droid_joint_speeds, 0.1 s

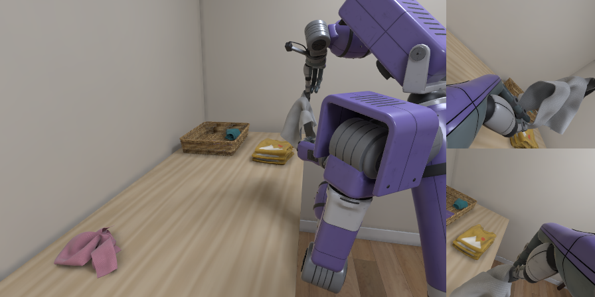R joints 155 15 -98 87 79 -108 109, 560 -54 1203, 20 -5 -98, 68 -71 17, 0, tips 15 42 125, 19 55 127, 4 49 126, -12 47 122. L joints 36 7 -45 131 -49 -61 132, 494 -24 1032, 76 -65 1, -65 -76 0, 0, tips 13 -40 124, 22 -48 125, 4 -49 126, -13 -47 122. Torso joints 395. Base. Camera -318 634 1333, 88 -36 -30, -38 -92 -3

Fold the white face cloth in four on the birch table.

[0.00, 0.00, 0.00, -0.01, 0.00, 0.00, 0.00, 1.00, 0.000, 0.000, 0.000, 0.000, 0.000, 0.000, 0.000, 0.000, 0.000, 0.000, 0.000, 0.000, -0.01, 0.22, -0.08, 0.16, 0.00, -0.12, 0.12, 1.00, 0.000, 0.000, 0.000, 0.000, 0.000, 0.000, 0.000, 0.000, 0.000, 0.000, 0.000, 0.000, -0.001, 0.000, 0.000, 0.00]
